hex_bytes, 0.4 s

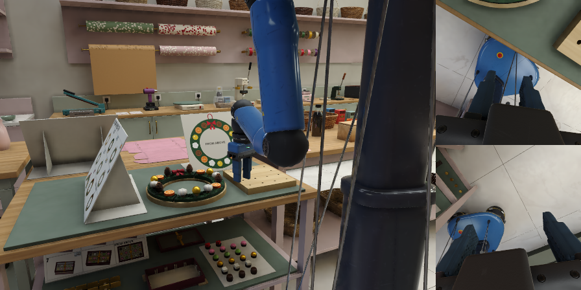R 710 255 1303, 0 100 0, 100 0 9, 94. L 77 348 966, -1 100 0, 73 1 68, 36. Base. Camera 466, 0 24 97, 100 1 0

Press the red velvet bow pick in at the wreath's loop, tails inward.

8008008008008008000005A681B8157E87FE9CF9CC800800800
